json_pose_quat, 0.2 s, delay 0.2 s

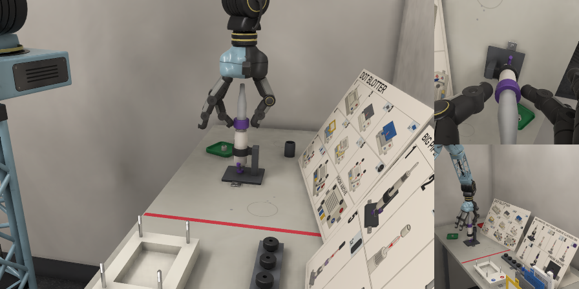R 362 -483 976, -1 0 -100, -43 90 0, 41, tips 0 -33 176, 30 95 176, 0 31 178, -30 95 176. Base. Camera -500 -879 1250, 83 45 -34, 48 -88 0
{"arm": {"position": [0.362, -0.483, 0.976], "rotation": [0.003, 0.220, -0.975, 0.001], "gripper": 0.041, "thumb": [0.000, -0.033, 0.176], "index": [0.030, 0.095, 0.176], "middle": [0.000, 0.031, 0.178], "ring": [-0.030, 0.095, 0.176]}, "base": [0.000, 0.000, 0.000]}

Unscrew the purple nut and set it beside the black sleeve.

{"arm": {"position": [0.363, -0.481, 0.977], "rotation": [0.002, -0.219, -0.976, -0.001], "gripper": 0.043, "thumb": [0.000, -0.034, 0.176], "index": [0.030, 0.113, 0.167], "middle": [0.000, 0.033, 0.178], "ring": [-0.030, 0.115, 0.164]}}
